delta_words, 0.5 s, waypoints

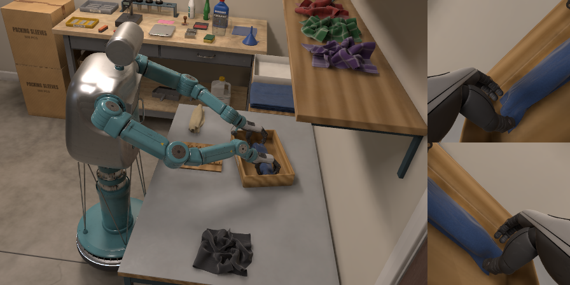R 316 1128 1313, 27 96 3, 96 -27 12, 46, tips 15 16 125, 21 76 126, 4 77 125. L 289 1125 1537, 27 96 4, -96 27 -12, 48, tips 15 -14 125, 21 -77 126, 4 -77 125. Base. Camera 1960, 4 59 80, 100 -6 0

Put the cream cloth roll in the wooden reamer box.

R left 24 up 83 near 12 tipnear 1 tipleft 5 close 2t500502500i500501500m500500500 L left 26 up 83 away 8 tipnear 1 tipleft 6 close 3t500497500i500500500m500500500 B500500500
